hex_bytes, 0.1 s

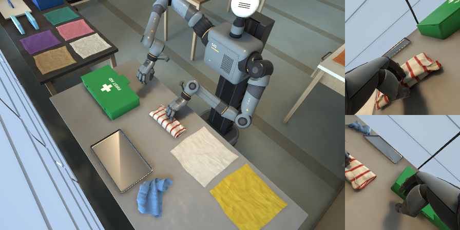R -130 959 996, 0 100 -1, -72 -1 -69, 30, tips 16 24 123, 26 70 124, 6 70 125, -15 70 121. L 27 1063 813, -14 98 -10, 75 17 64, 30, tips 17 -23 124, 26 -70 125, 6 -70 124, -15 -70 121. Base. Camera 1106, 2 80 60, 100 -3 0

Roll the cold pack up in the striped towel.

800800800800800800B0C8008008008008008008008008008008008007FB8247F6800800800AF9800800800800800800800800800800800800800800800
